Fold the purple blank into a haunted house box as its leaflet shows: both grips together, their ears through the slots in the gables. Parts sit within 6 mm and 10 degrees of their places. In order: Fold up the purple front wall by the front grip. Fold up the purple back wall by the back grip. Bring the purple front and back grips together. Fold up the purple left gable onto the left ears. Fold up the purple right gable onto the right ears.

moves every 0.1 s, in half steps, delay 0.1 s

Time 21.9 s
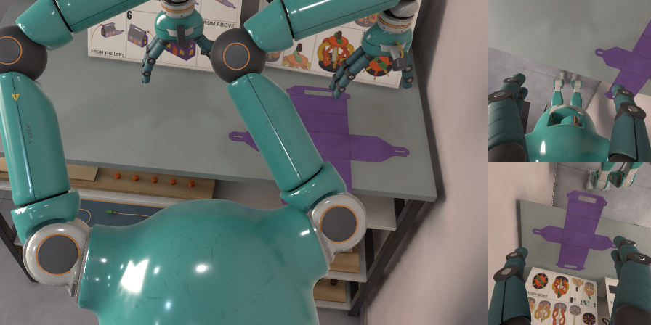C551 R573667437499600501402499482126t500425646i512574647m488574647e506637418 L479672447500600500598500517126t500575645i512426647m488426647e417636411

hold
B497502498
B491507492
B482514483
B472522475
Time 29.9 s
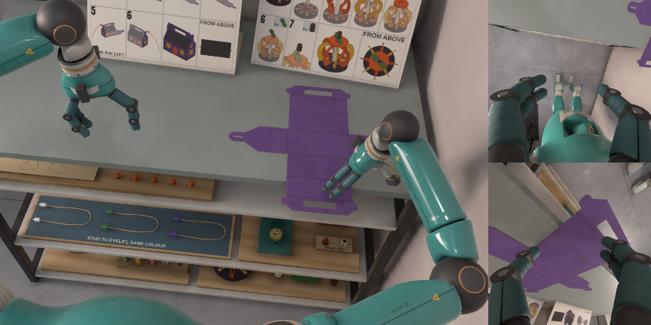C551 R572727425477595521432500427100t500442646i512558648m488558648e601689342 L440679415518598499598482501069t500548646i512462647m488462647e370648380

L429514525497494479500t500491500i500512500m500512500
L431512522497494479500t500491500i500505500m500505500
Ri500501500m500501500 L440510519496494481500t500489500i500505500m500505500
L454508516498496484500t500488500
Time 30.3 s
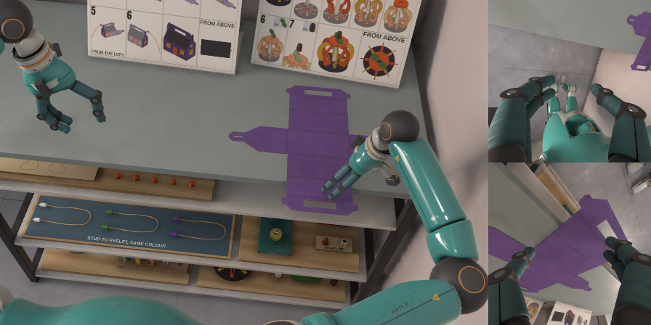C551 R572727425477595521432500427107t500438646i512561646m488561646e601689342 L427682419531595498595469506050t500539646i512471647m488471647e357655374

R500500500 L475506510499498490500t500497499i500504499m500504499
Lt500488496i500511497m500511497
L499500502t500495499i500503499m500503499
Lt500486497i500508498m500508498
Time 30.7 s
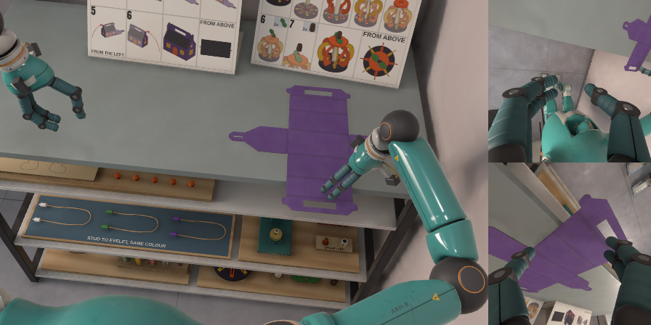C551 R572727425477595521432500427107t500438645i512562646m488562646e601689342 L423683421537593497593463507030t500526644i512479645m488479645e354657372

L500500500t500501501i500495501m500495501
Lt500503501
R500502500 L500502500t500506502
R499514502498502503500 L500508500499498494500i500497501m500497501
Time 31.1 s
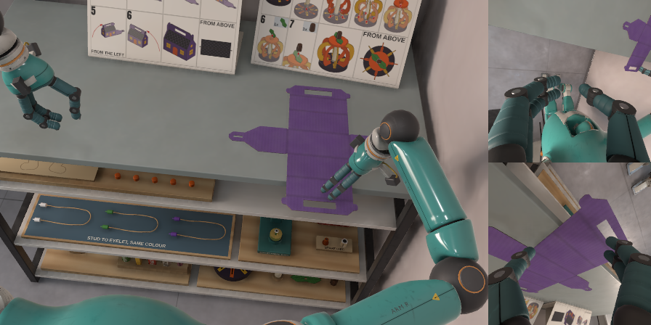C551 R572727425477595521432500427107t500438645i512562646m488562646e601689342 L423683421537593498593463507032t500526645i512476646m488476646e354657372

R499528502495504504500 L500516500499496490500
R499532502 L500522500499496487500
R500526500501500498500 L502522501500496486500
R501522498504500498500 L502522501500494486500
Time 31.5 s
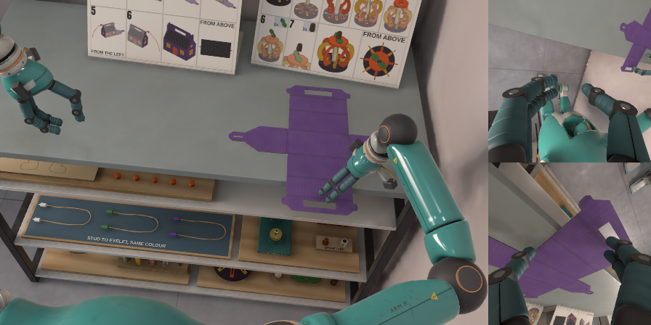C551 R572733425476595519431497428107t500438645i512562646m488562646e601691342 L423686421544590498589456510036t500527645i512474647m488474647e351660369

R501518498504498498500 L502522501499496487500
R507514497501490498500 L499522502499496487500
R511512498498478499500 L501522503499496487500
R514510497497470501500 L502522504500494486500
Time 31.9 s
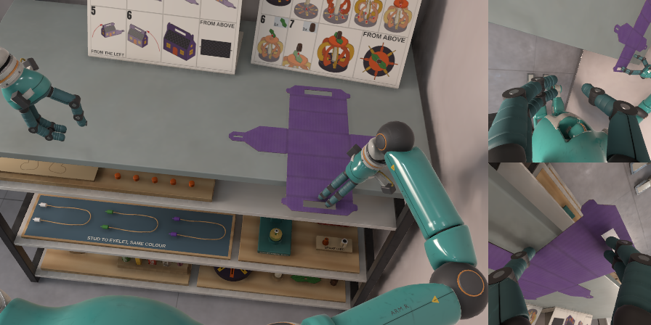C551 R572735425477595521435501424107t500438645i512562646m488562646e602692341 L423691421553585499584448513036t500527645i512474647m488474647e347663366

R513510499496464502500 L503522502500494486500
R507510500494462501500 L501522503499496487500
R502510501496462500500 L501522503499496487500
R498508503496462500500 L501522503499496487500
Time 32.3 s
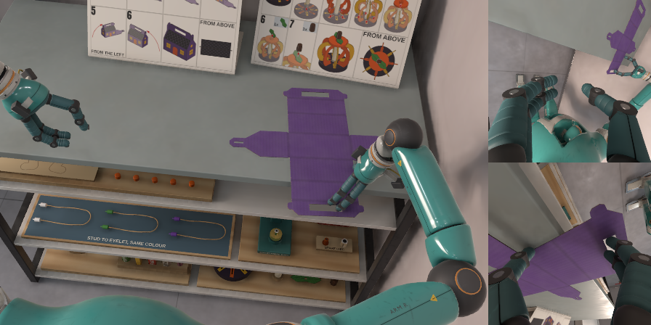C551 R575735424474595515456502410109t500436645i512562646m488562646e601693344 L424695422561579501578440516036t500527645i512474647m488474647e344665363

R496508502494462501500 L502522501499496487500
R490508505494460501500t500502501 L502522501499496487500
R484508506496460500500t500503501 L502522501500496486500
R479508510497460498500 L501522503500494486500
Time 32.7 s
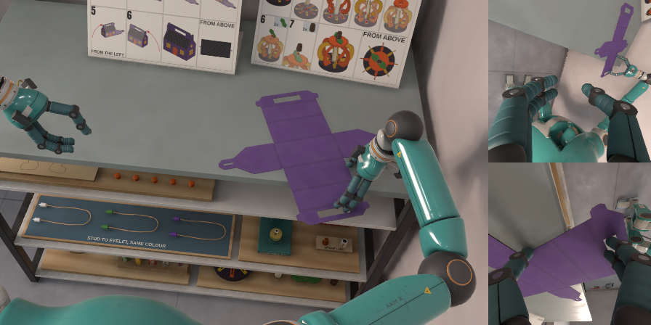C551 R573735426471596506485502401110t500435645i512562646m488562646e598695349 L424700422570572502570431519036t500527645i512474647m488474647e342667360

R475508513495462497500t500505501 L501522503499494487500
R469508515495462497500 L503522502499496487500
R463508517497460498500t500505502 L502522501499496487500
R458508518497460498500 L502522501499496487500
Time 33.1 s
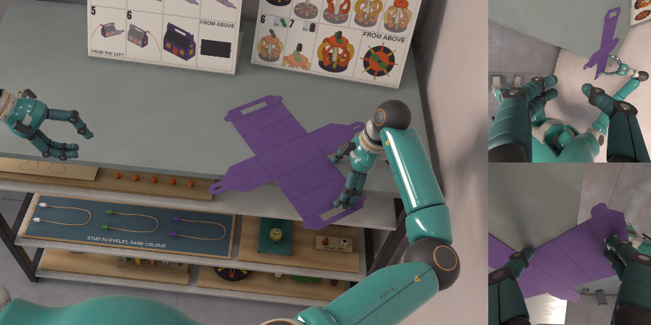C551 R567735429473596499512502401109t500436645i512562646m488562646e593696357 L425705422576565505562425522036t500527645i512474647m488474647e340669357

R453508522496462495500t500505502 L502522501499496487500
R448510526496462495500m500499500 L501524503500496486500
R443510525496460495500 L501524503500494486500
R440508526496460495500e451490549 L501522503499494487500
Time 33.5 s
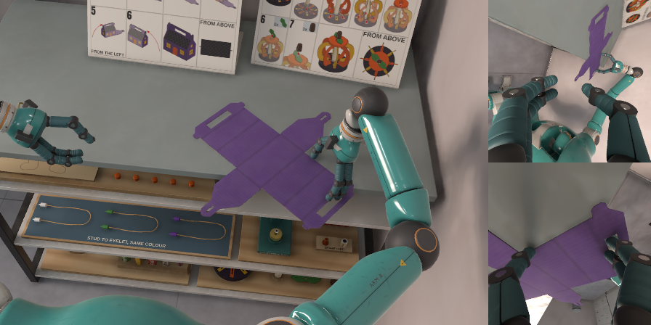C551 R557735434477597493539502408107t500438646i512562646m488562646e585696367 L425709423582556507553419525036t500527645i512474647m488474647e338671355

R439508527493462493500e444474554 L502522501499496487500
R438508529493462493500t500502500e437476552 L502522501499496487500
R434508529494462491500e430484552 L501524503499496487500
R427510531495462492500 L502524504499496487500
